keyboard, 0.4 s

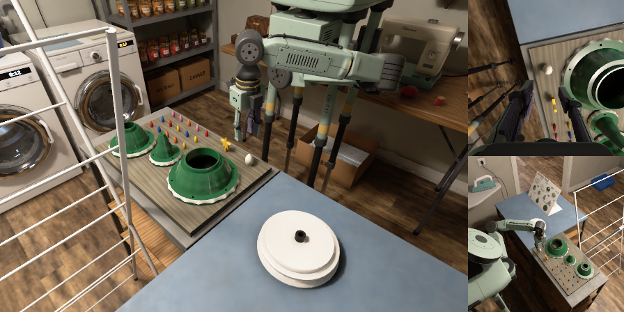R 38 463 677, 0 100 0, -81 0 -58, 45. Base. Camera 591, 0 63 77, 100 -1 0

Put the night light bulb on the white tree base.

> d9 f32 s18 q3
